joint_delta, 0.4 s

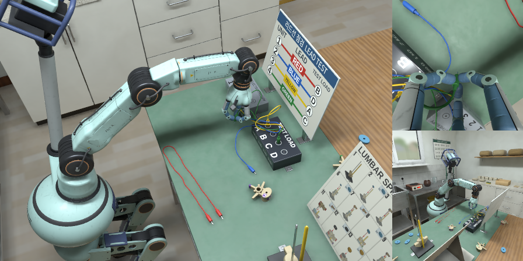R joints 4 33 50 -3 95 -116, 572 -50 93, -21 -5 -98, -37 93 4, 7, tips 0 -13 132, 8 5 140, -10 7 132. Torso joints 51. Base. Camera 178 -1123 1322, 15 65 -74, 94 -32 -10

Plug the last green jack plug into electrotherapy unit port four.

R435482446469414641493t500509493i495497498m510490490 B500500500
